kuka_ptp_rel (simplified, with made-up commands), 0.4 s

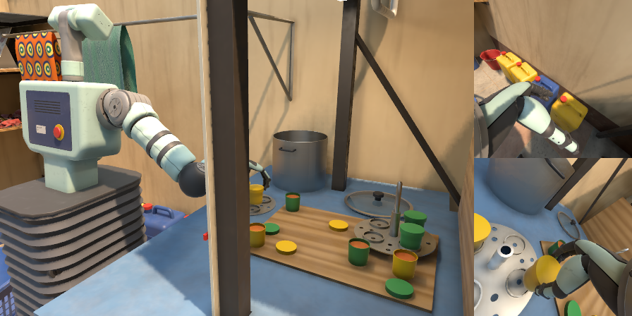R joints -10 57 9 124 56 -106 104, 359 -483 855, 0 -1 -100, 63 -78 1, 52, tips 12 8 105, 19 72 105, 3 73 105. L joints 25 11 -30 132 49 -144 172, 435 81 929, 44 -57 -70, -47 -81 36, 81, tips 13 10 103, 18 -89 104, 3 -90 105. Torso joints 246. Base. Camera -625 -1011 1298, 82 50 -29, 52 -86 -2

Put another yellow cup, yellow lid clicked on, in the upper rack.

R: PTP_REL {A1 1.32, A2 -0.91, A3 -2.04, A4 0.63, A5 -0.72, A6 -1.78, A7 1.80}
R: GRIP(36.6)
L: PTP_REL {A1 0.01, A2 0.05, A3 0.02, A4 -0.02, A5 0.02, A6 0.08, A7 -0.02}
